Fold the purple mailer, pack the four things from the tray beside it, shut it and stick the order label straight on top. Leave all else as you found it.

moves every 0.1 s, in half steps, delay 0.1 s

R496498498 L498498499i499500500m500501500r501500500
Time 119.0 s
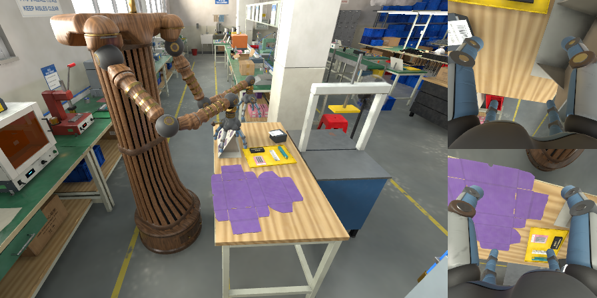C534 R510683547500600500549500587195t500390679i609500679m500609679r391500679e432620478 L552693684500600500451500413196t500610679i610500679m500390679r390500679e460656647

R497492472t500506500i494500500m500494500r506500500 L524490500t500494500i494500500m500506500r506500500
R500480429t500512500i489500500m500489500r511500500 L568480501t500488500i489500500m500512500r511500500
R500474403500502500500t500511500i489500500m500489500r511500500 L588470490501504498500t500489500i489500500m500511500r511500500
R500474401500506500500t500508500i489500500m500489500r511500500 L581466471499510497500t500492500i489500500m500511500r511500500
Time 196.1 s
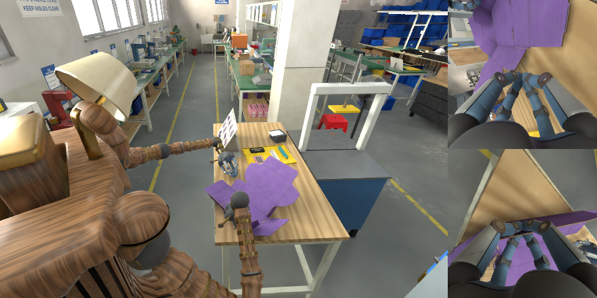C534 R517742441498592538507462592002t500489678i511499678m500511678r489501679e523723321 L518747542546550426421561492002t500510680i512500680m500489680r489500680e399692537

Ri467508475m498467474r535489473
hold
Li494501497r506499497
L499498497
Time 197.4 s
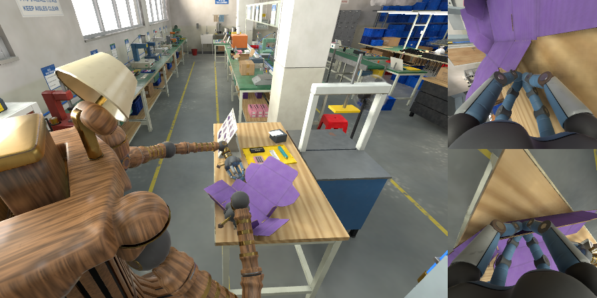C534 R517742441498592538507462592002t500489678i511499678m500511678r489501679e523723320 L527750534547552428421560492002t500511679i512499679m500489680r488500680e404691537

L456468471507496503500t500497498i495502497
L465468462507496503500m501506496
L470470455506496505500r505500497
L477472450506496505500e453484511
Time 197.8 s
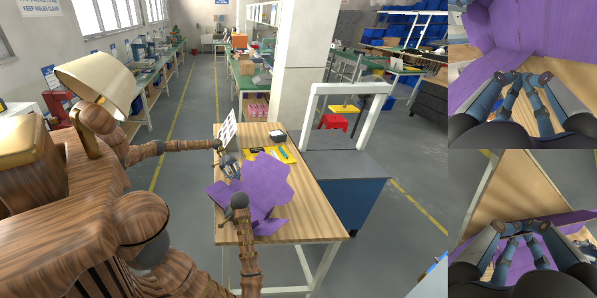C534 R517742440498592538507462592002t500489678i511499678m500511678r489501679e523723320 L519744527548557433419558492002t500511679i512500679m500489679r488500680e388689540

Rt499523484i467510476m498467475r535486473 L484472449506494505500e462480511
L490476445506494505500i496501497e469480510
L495480443506492505500e478478510
L502484444506488505500r505500497e485478509
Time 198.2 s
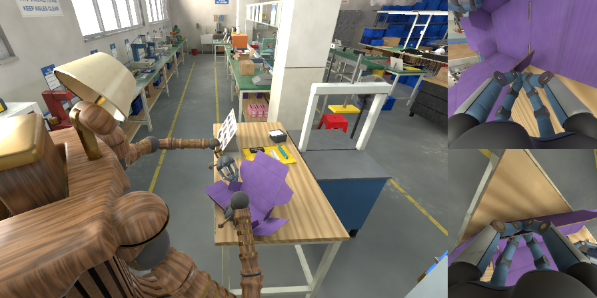C534 R517742440498592538507462592002t500489678i511499679m500511678r489501679e523723320 L517740516549562439417555491002t500511679i512500679m500489679r488500679e380684543

L509490442506484505500t500499500i500501501m500501500r501500500e491474509
Rt499523484i467511475r535485473 L516496441506478507500i500501501
L521502444506474507500t500498499
L528508449506470507500i497501499r503500499
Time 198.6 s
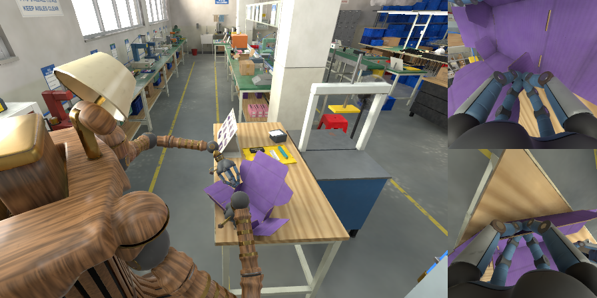C534 R517742440498592538507462592002t500489678i511499679m500511678r489501679e523723320 L520739505554568450417552480003t500512680i513501680m500489680r487500680e379678545

L532514455506468507500t500500497i498501497m500501497r502500497e535450514
L537518462506468507500t500499497i497501496m500503496r504500496e550452512
L542522471506468507500m500503497e557468506
Rt499523484m498468475r535484472 L544526481504472506500r503499498e558492498
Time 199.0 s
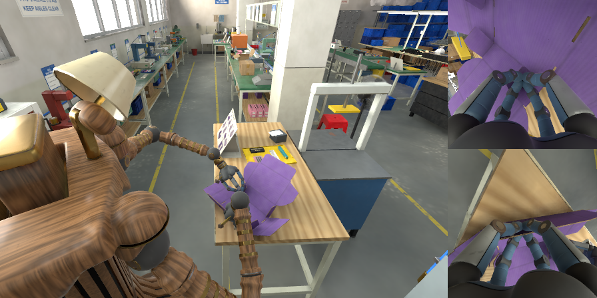C534 R517742440498592538507462592002t500489678i511499679m500511678r489501679e523723320 L528743497560573467421549463004t500512677i513501678m500489678r488500678e388668547

L538524489503480503500e549506494
L502500496500498500500
L460470501498516495500
L434458514497524492500i497501499
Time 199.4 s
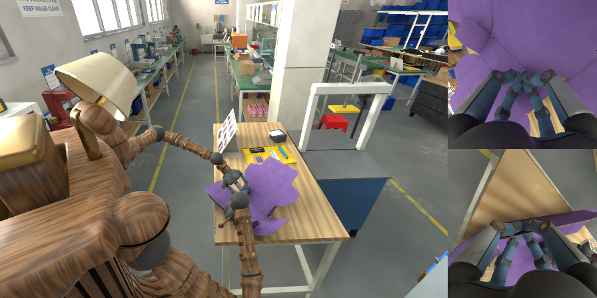C534 R517742440498592538507462592002t500489678i511499679m500511678r489501679e523723320 L529744496561573469422549461004t500512677i513501678m500489678r488500678e389666547

L428466522494526493500
L429474531493524492500i496501499
L430480536493522492500t500498499
Rt499523484i467512475r535483472 L430484538493522492500e425548481
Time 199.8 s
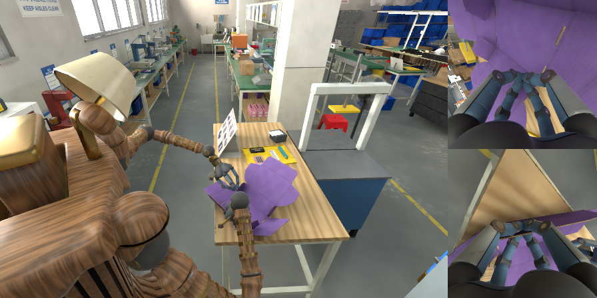C534 R517742440498592538507462592002t500489678i511499679m500511678r489501679e523723320 L516738501559568457419552471004t500512677i513501678m500489678r488500678e376667548

L428486537493522492500e430544479
L418496526494512493500e419534476
L406510512495500496500e403524471
L399516504497494497500
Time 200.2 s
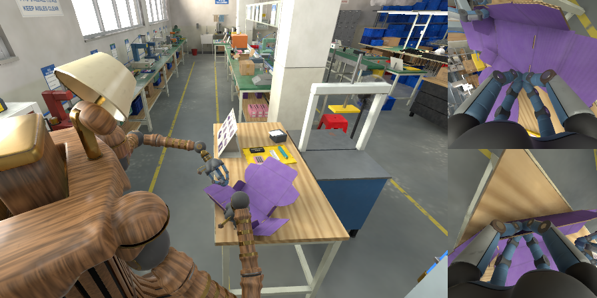C534 R517742440498592538507462592002t500489678i511499679m500511678r489501679e523723320 L496737508558563449420555477004t500512677i512501678m500489678r488500678e352677542

L401518500496494498500m499503499
L408522484498494499500e411510459
L417526466501496503500
L428530445503498503500r504499498
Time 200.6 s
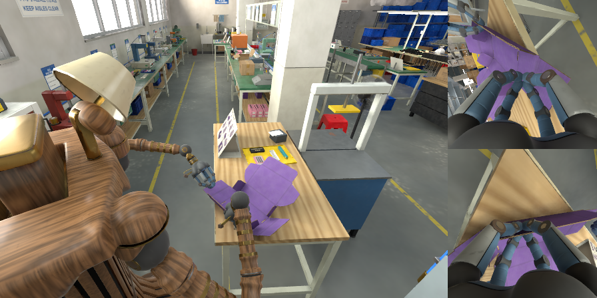C534 R517742440498592538507462592002t500489678i511499679m500511678r489501679e523723320 L476742505561562451422556472004t500512677i512501678m500489678r488500678e331679533

L440532430502500505500
L456530424502500505500e471488487
L470526427502500505500
L499520436503500503500
